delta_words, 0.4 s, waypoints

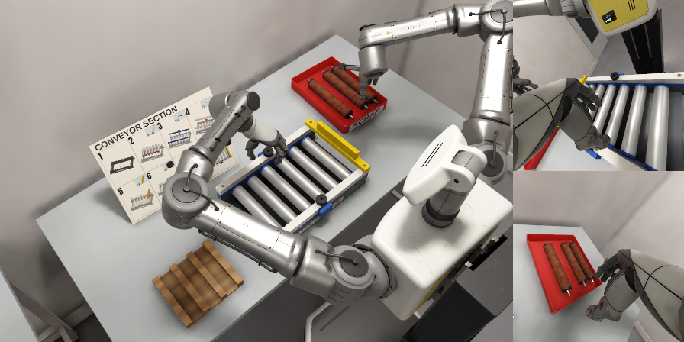R 328 1081 1100, 0 100 0, 35 0 94, 59, tips 12 13 134, 25 88 136, 7 88 136, -12 89 131. L -7 1105 832, -2 100 1, -100 -2 6, 59, tips 13 -14 134, 24 -89 136, 6 -89 135, -12 -89 131. Base. Camera 1303, -2 82 58, 100 3 0

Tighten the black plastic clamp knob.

R right 0 tipaway 0 open 1t500500501i500500500m500500500r500500500 L left 4 up 25 near 44 ccw 23 tipright 1 close 1t500499500i500501500m500500500r500500500 B500500500
